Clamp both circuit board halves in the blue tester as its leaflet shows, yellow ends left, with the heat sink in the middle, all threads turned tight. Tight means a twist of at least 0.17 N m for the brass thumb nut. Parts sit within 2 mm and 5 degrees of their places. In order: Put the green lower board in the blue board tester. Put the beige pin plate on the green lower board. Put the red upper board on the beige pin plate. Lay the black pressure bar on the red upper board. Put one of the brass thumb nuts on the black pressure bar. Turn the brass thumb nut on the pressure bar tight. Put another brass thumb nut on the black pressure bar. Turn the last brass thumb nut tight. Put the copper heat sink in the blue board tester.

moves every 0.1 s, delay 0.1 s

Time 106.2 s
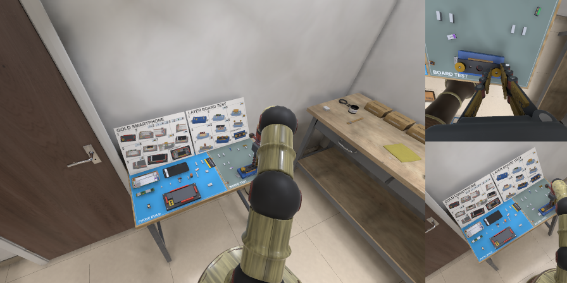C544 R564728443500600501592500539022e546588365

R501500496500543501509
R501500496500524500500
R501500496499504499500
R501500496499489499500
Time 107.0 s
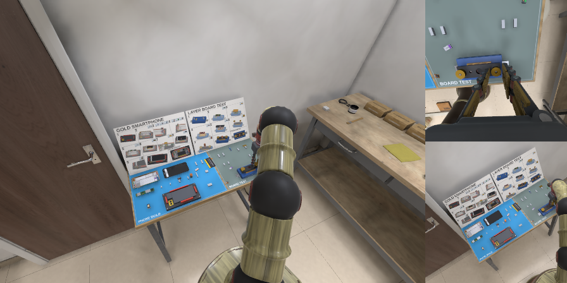C544 R564728442500600500584500554031e546589365

R499498498500441499500
R500498499500441499500
R500498498500441499500
R500498499500442499500
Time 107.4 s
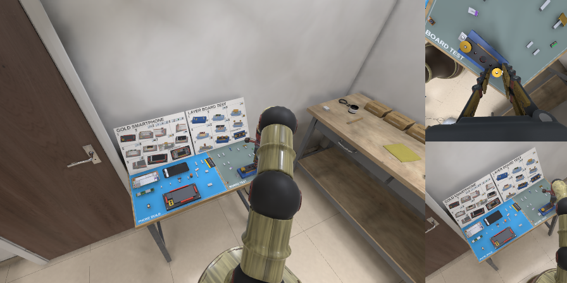C544 R564728442500600501519499598031e546589365

R500498498499442499500
R500498498499442499500
R500498499500441500500
R500498499500441500500
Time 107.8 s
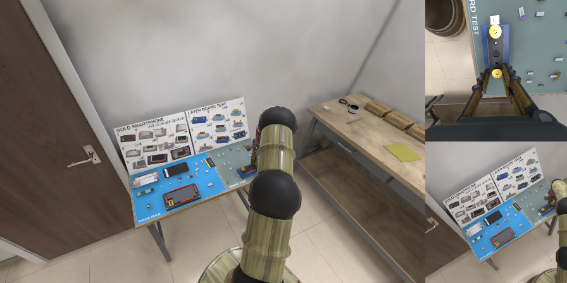C544 R564728442500600500451500587031e545589365

R500498498500441499500
R500498498500442499500
R500498499500442499500
R500498499500442499500
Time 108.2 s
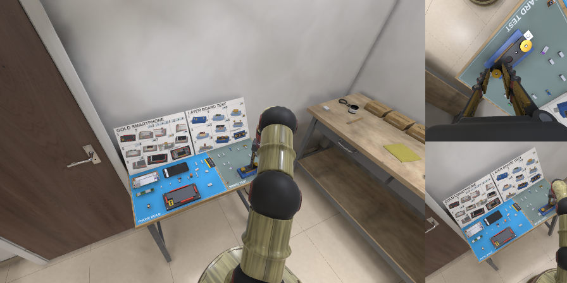C544 R564728442500600501403500524031e546589365

R500498499500441499500
R500498498500441499500
R500498498500441499500
R500498498500442499500
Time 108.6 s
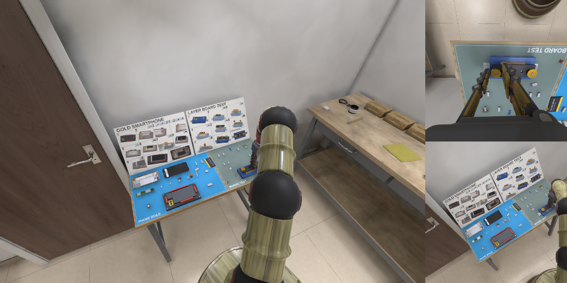C544 R564728442500600501422500438031e546589365

R500498499500442499500
R500498499500442499500
R500498499500441499500
R499498498500441499500
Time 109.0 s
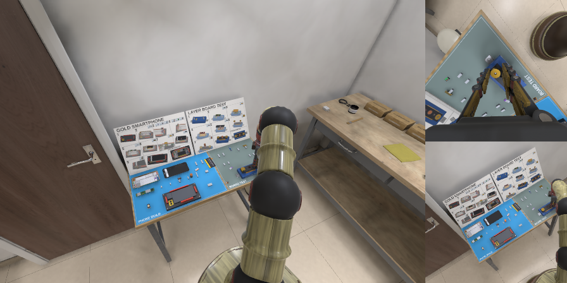C544 R564728442500600501491501400031e546589365

R499498498500441499500
R500497498500442499500
R500497499500442499500
R500498499500445499482
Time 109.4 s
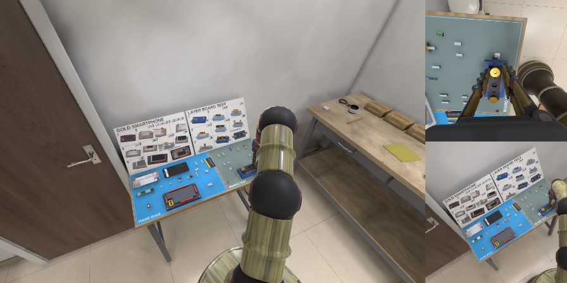C544 R564728442500600501566500425031e546588365

R500498499500459499500
R500498499500476500500
R500498499500490500500
R500498498
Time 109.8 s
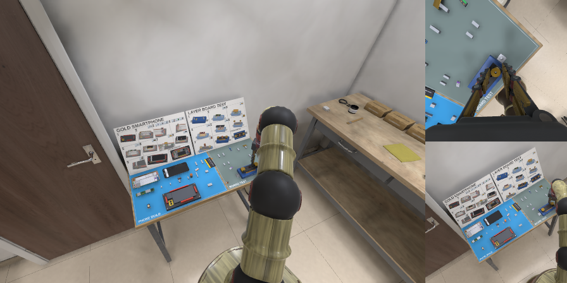C544 R564728443500600501590500456031e546589365

hold
hold
hold
hold
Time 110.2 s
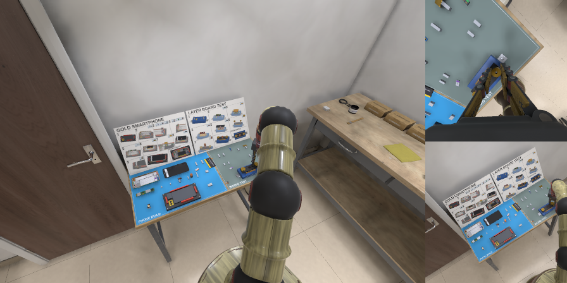C544 R564728442500600501590500457022e546589365

hold
R501498497500523500500
R501498497500546501500
R501498497500559501500
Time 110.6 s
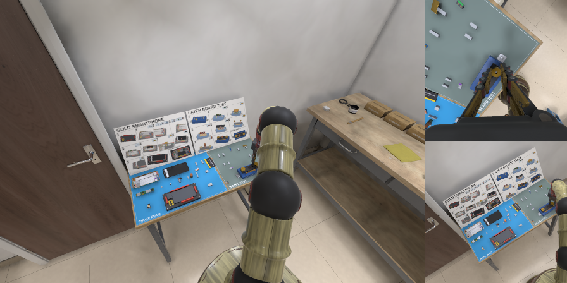C544 R564728442500600501575500433022e546589365

R501498497500560501500
R501498497500561501500
R501498497500561501500
R501498496500561501500
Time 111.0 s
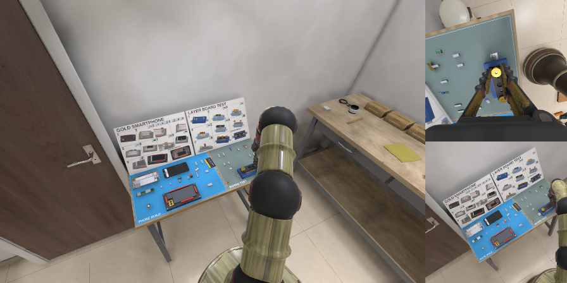C544 R564728442500600500502500400022e546589365

R501498496500561501500
R501498496500561500500
R501498496500561500500
R501498496500560501500
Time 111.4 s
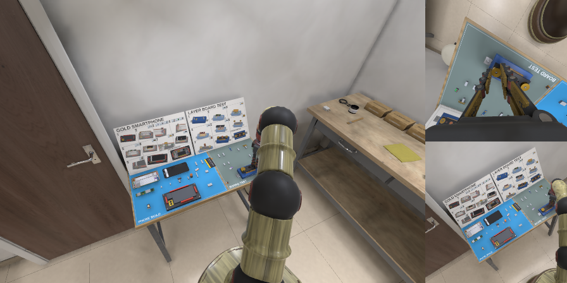C544 R564728442500600501428500431022e546589364

R501498495500560501500
R500498495500561501500
R500498496499561501500
R500498496499561501500
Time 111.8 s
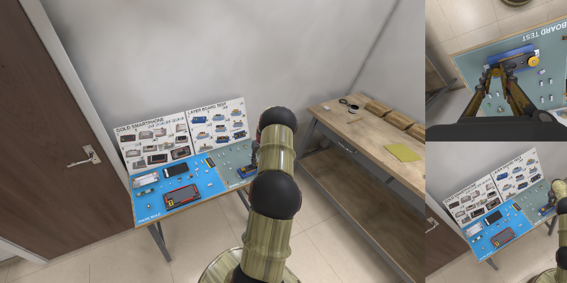C544 R564729442500600501400500506022e546589364

R500498496500561501500
R500498496500561501500
R499498496500560501500
R499498496500560502500
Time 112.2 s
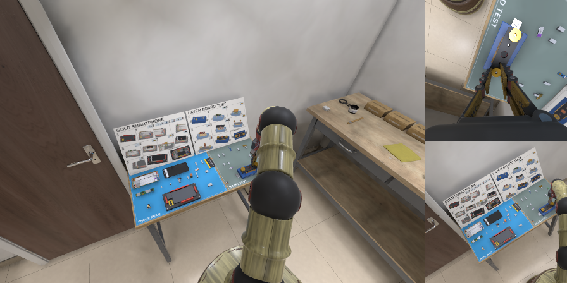C544 R564729442501600501437500577022e545589365

R499498496500561502500
R499497497500561502500
R499497497500561501500
R499497497501560501500
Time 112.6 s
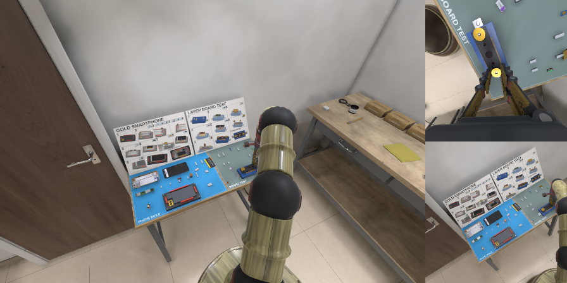C544 R564729442500600500514500599022e545589365

R499497497501561501500
R500497497501561501500
R500497497500561501500
R500497498500560501500
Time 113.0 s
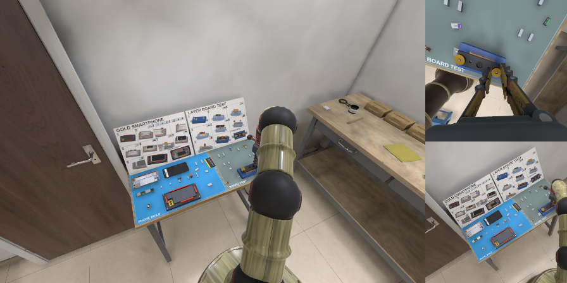C544 R564729442500600501576499565022e546589364

R500497498500558501510
R500497498500543501509
R500497498500524501500
R501497498500505500500
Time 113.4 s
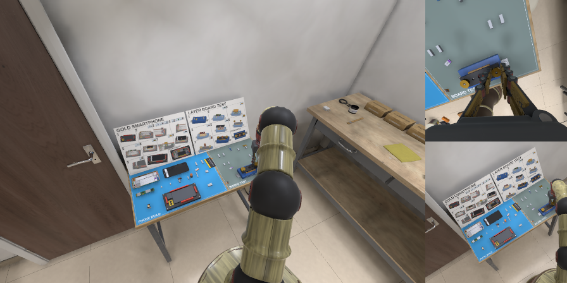C544 R564729442500600500600500501022e546589365

R501497497500490500500
R500497498500470500500
R499498499500453500500
R499499500500444499500
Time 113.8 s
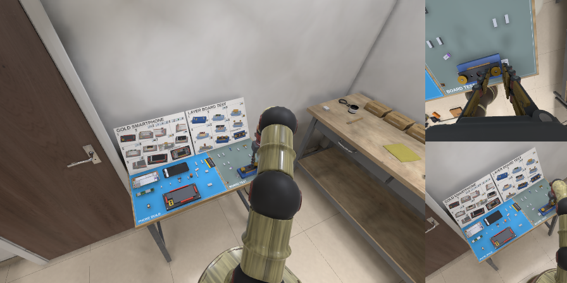C544 R564728443500600500593500536031e546589365

R500499499500442499500
R500498498500441499500
R500497498500441500500
R500497498500441500500
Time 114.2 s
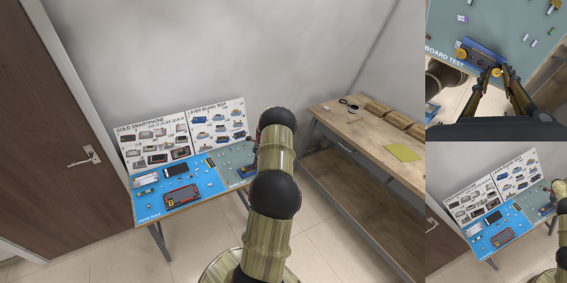C544 R564728442500600501538499592031e546589365

R500498498500442499500
R500498499500442499500
R500498499500441499500
R500498499500441499500
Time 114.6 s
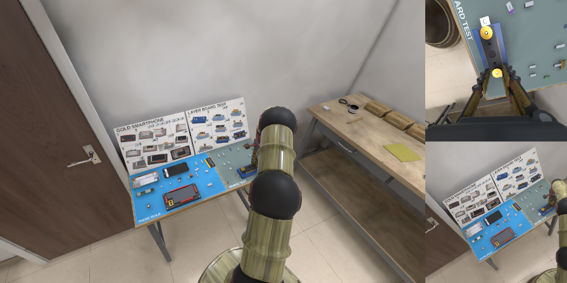C544 R564728442500600501469499595031e546589365

R500498498500442499500
R500498498499442499500
R500498499499441499500
R500498499500441499500
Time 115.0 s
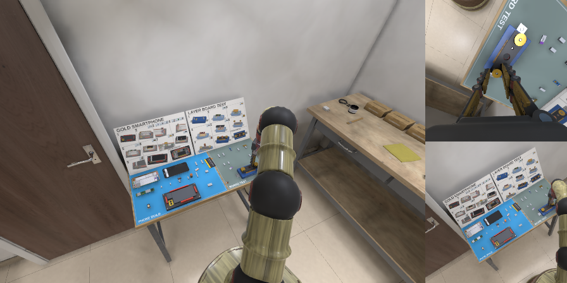C544 R564728442500600500406500534031e546589365

R500498499500442499500
R500498498500442499500
R499498498500441499500
R499498498500441499500
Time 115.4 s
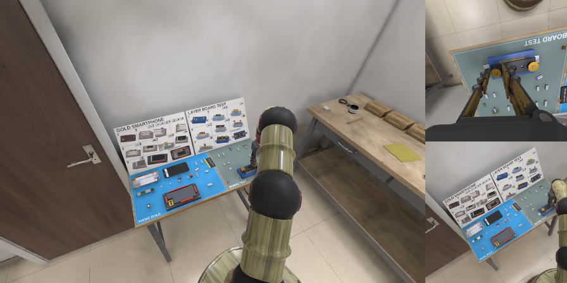C544 R564729442500600500411500455031e546589365

R500498499500442499500
R500498499500442499500
R500498499500441499500
R500498498499441499500
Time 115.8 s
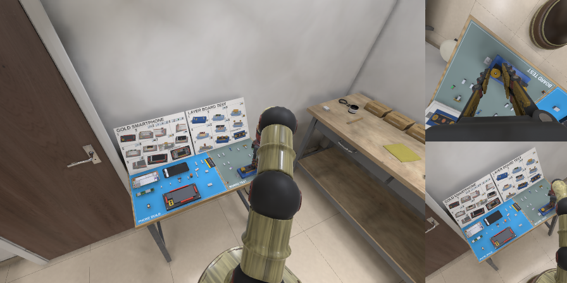C544 R564729442500600501471501404031e546589365

R500498498499442499500
R500498499500442500500
R500498499500441500500
R500498498500441499500
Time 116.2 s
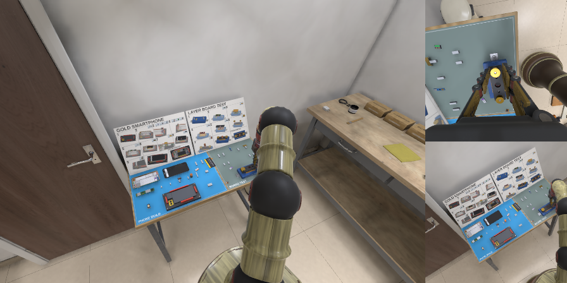C544 R564729443500600500549500413031e546589365

R500498498500444499482
R499498498500459500500
R500497499500477500500
R500498499500491500500
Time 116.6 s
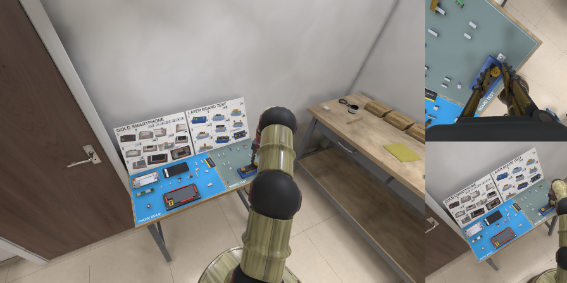C544 R564728442500600500589500455029e546589365

hold
hold
hold
hold
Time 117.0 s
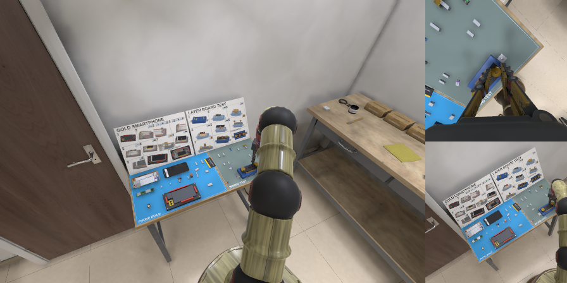C544 R564729443500600500590500457023e546589365

R501498498501523500500
R501498498501546500500
R501498498500559500500
R501498498500560501500
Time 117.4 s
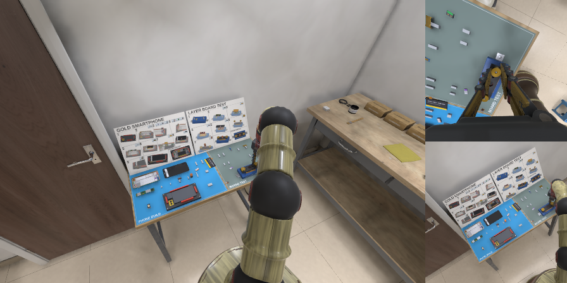C544 R564729443500600501567500426023e546589365

R501498497500560501500
R501498497501561501500
R501498497501561501500
R502498497500561501500
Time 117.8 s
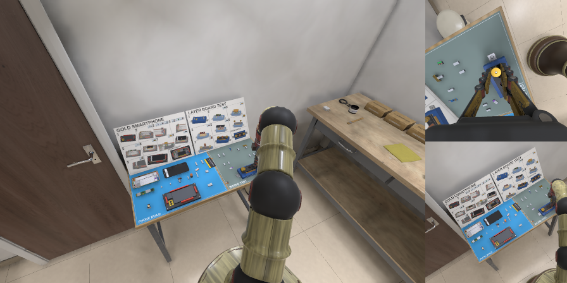C544 R564729442500600501492501400023e546589365

R502498496500561501500
R501498496500561500500
R501498496500560500500
R501498496500560500500
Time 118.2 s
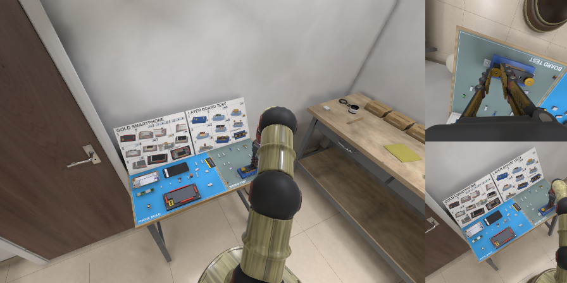C544 R564729442500600501421500439022e546589364

R500498496500561501500
R500498496500561500500
R500497497500561500500
R500497497500560501500
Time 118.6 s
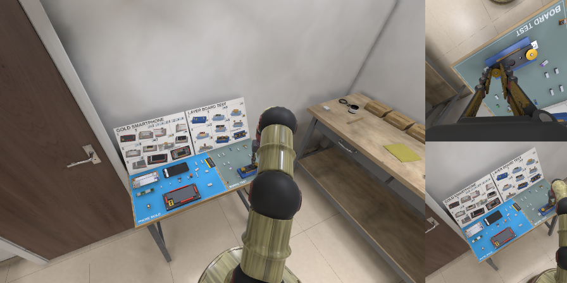C544 R564729442500600501404500526022e546589364

R500497497500560501500
R500497497500561501500
R500497497500561501500
R500497497501561501500
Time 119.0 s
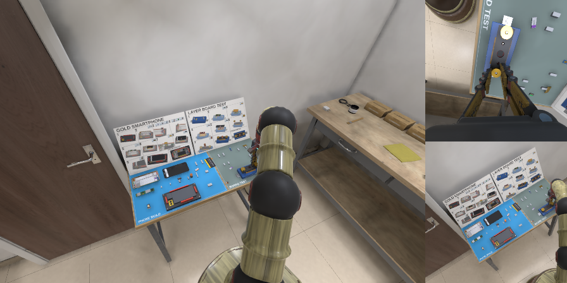C544 R564729442501600500445500584022e545589365

R500497497501560501500
R500497497501560501500
R500497497501561501500
R500497497501561501500
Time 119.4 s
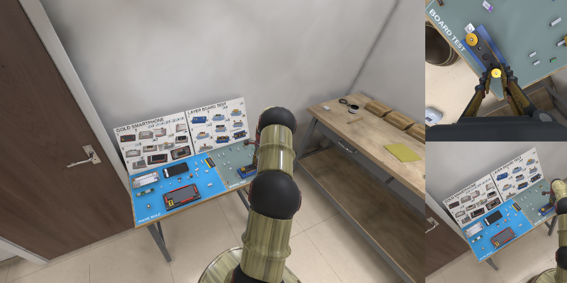C544 R564729442501600500534500594022e545589365

R501497497501561501500
R501497496501560501500
R500497496501561501500
R500497496501558501510
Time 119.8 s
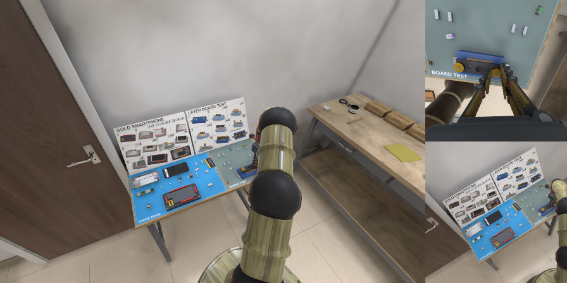C544 R564729442500600501592500539022e546589364

R500497496500543500509
R500497497500524500500
R500497497500505500500
R500498499500490500500
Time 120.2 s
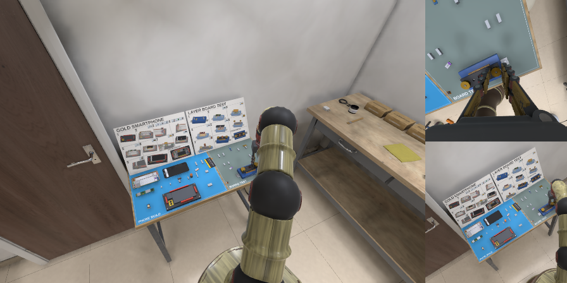C544 R564729442500600501600500501032e546589365

R500499499499470500500
R500499499499453499500
R500498499500443499500
R499498498500441499500
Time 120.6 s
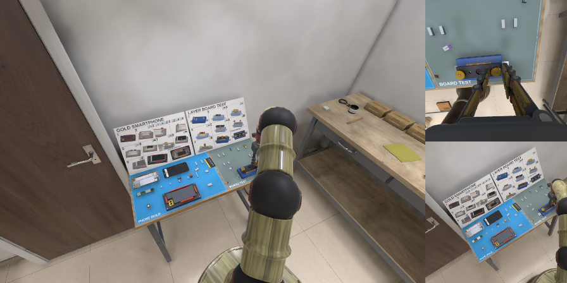C544 R564729442500600500589500545031e546589365

R500497498500441500500
R500497498500442500500
R501498499500442499500
R500498499500441499500
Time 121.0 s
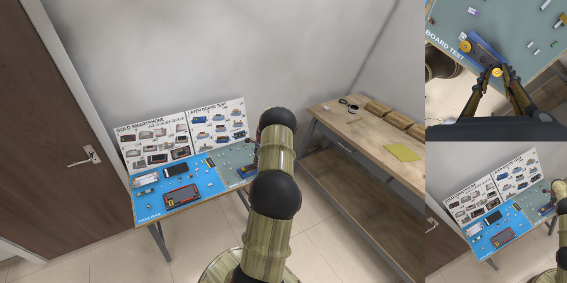C544 R564729442500600501529500596031e546589365

R499498499500441499500
R500498499500442499500
R500498498500442499500
R500498498499441499500
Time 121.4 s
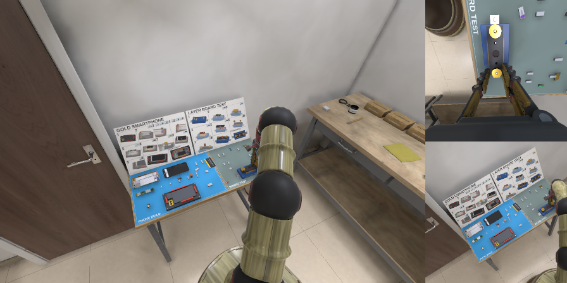C544 R564729442500600501451499587031e546589365

R500498498499441499500
R500498499500442499500
R500498499500442500500
R500498498500441499500
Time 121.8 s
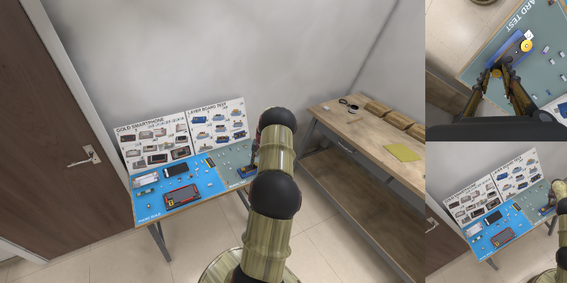C544 R564729442500600501401500514031e546589365

R500498499500441499500
R499498499500442499500
R500498499500442499500
R500498498500441499500
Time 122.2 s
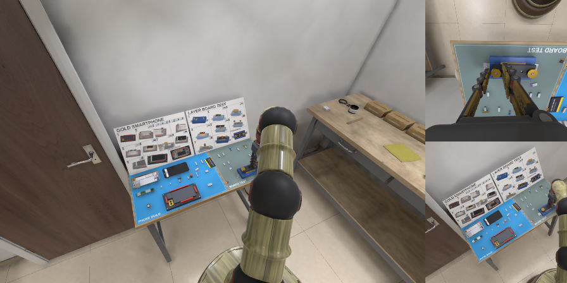C544 R564729443500600501422501438031e546589365

R500498498500441499500
R500497498500442499500
R500498499500442499500
R500498499500442499500
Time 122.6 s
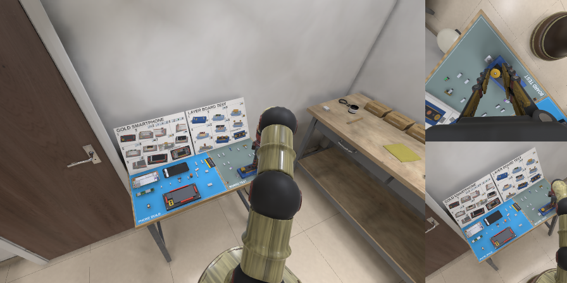C544 R564729442500600501491501400031e546589365

R499498499499441499500
R499498498500441499500
R500498498500441499500
R500498498500445499482
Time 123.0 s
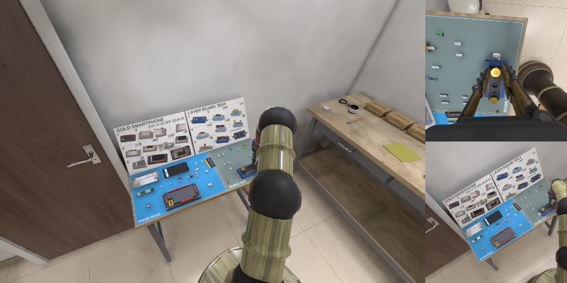C544 R564729442500600501566500425031e546589365

R500497499500459500500
R500498499500476500500
R500498498500490500500
R500498498
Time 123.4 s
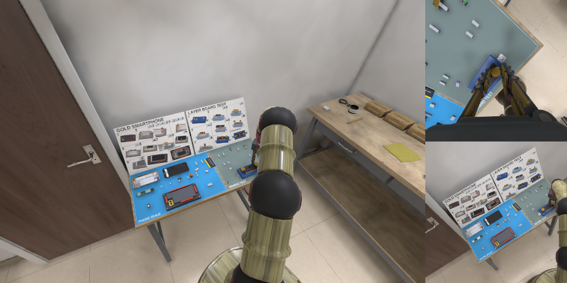C544 R564729443500600501591500457023e546589365

hold
hold
hold
hold
R501498497500524500500
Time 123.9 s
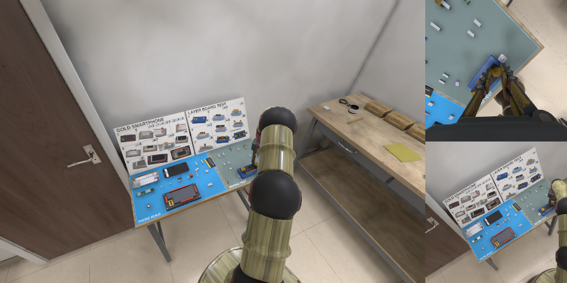C544 R564729442500600501591500458022e546589365

R501498497500547500500
R501498497500560501500
R501498497500560501500
R501498497500561501500
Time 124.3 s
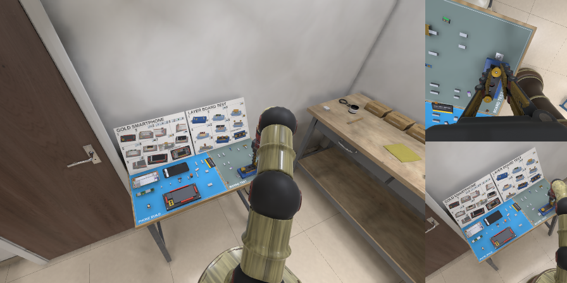C544 R564729442500600501551501414022e546589364

R501498497500561501500
R501498496500561501500
R501498496500561501500
R501498496500561500500
